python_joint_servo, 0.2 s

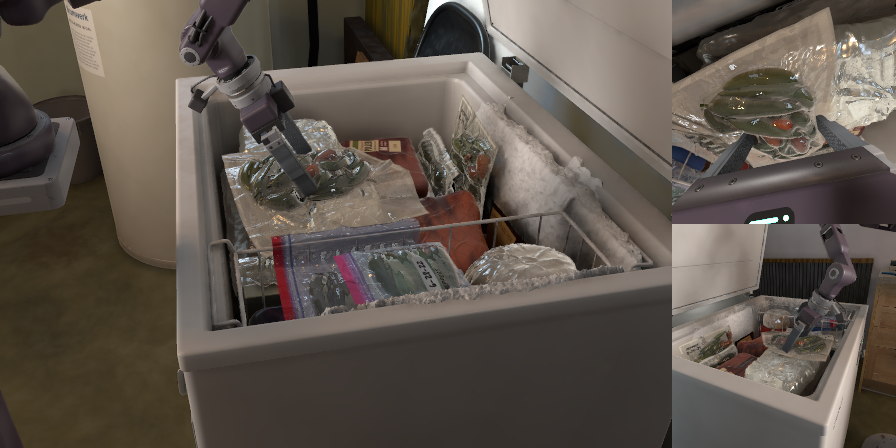R joints -19 75 39 121 -126 64 159, 463 277 780, 49 -1 -87, 9 100 4, 107. Camera 335 -671 1292, 15 82 -55, 98 -19 -2
arm.servo_j([-0.333, 1.310, 0.674, 2.114, -2.192, 1.115, 2.774])
arm.gripper.move(0.107)

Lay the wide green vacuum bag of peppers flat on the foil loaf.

arm.servo_j([-0.324, 1.336, 0.662, 2.102, -2.222, 1.108, 2.780])
arm.gripper.move(0.110)
